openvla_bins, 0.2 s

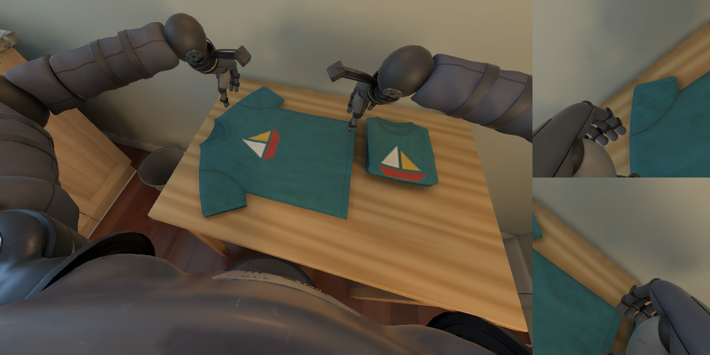R 231 -162 536, 0 49 87, 26 -84 47, 52, tips 15 13 124, 21 80 125, 4 80 126, -12 81 122, -28 83 109. L -105 -241 581, -1 49 87, -27 84 -47, 52, tips 15 -13 124, 21 -80 125, 4 -80 126, -12 -81 122, -27 -83 109. Camera 1260, 0 -49 -87

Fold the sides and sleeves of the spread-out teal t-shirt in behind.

130 130 132 128 128 128 139 128 128 128 128 128 128 128 128 128 128 128 128 128 128 128 128 129 132 128 128 128 140 128 128 128 128 128 128 128 128 128 128 128 128 128 128 128
